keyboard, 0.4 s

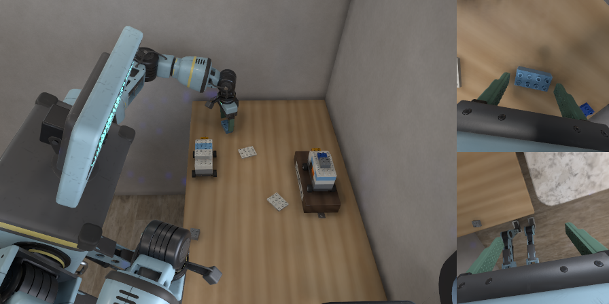R -107 771 295, 0 100 0, -6 0 -100, 110. L -4 1028 1103, 0 100 -1, -37 1 93, 79. Base. Camera 1066, 0 74 67, 100 0 0

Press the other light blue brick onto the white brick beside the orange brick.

L> f15 x40
